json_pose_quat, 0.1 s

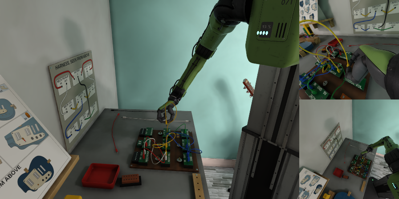R 125 -448 891, 30 61 -74, 89 -45 0, 0, tips 18 36 106, 19 54 109, 7 45 62, -10 44 56. Base. Camera 689 270 1412, -50 -78 -38, -84 55 -2
{"arm": {"position": [0.125, -0.448, 0.891], "rotation": [0.191, -0.794, -0.487, -0.309], "gripper": 0.000, "thumb": [0.018, 0.036, 0.106], "index": [0.019, 0.054, 0.109], "middle": [0.007, 0.045, 0.062], "ring": [-0.010, 0.044, 0.056]}, "base": [0.000, 0.000, 0.000]}

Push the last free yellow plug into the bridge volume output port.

{"arm": {"position": [0.124, -0.445, 0.867], "rotation": [0.160, -0.811, -0.476, -0.299], "thumb": [0.021, 0.057, 0.092], "index": [0.023, 0.035, 0.095], "middle": [0.007, 0.045, 0.063], "ring": [-0.010, 0.043, 0.057]}}
